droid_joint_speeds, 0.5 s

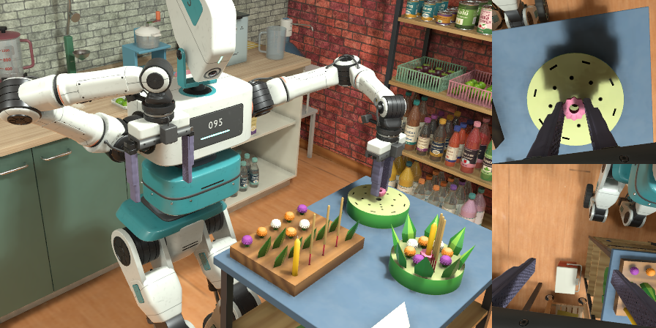R joints -12 124 49 116 -44 100 -131, 303 -277 1107, 0 0 -100, 0 100 0, 128. L joints 125 68 -122 102 -78 88 -147, 434 388 920, 0 0 -100, -5 100 0, 33. Torso joints 293. Base. Camera 1262 -897 1752, -66 60 -46, 66 75 3

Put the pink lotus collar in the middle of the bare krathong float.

[0.00, 0.00, 0.00, 0.00, 0.00, 0.00, 0.00, 0.00, -0.04, 0.01, -0.01, 0.00, -0.02, -0.04, -0.01, 0.76, 0.000, 0.000, 0.000, 0.000]
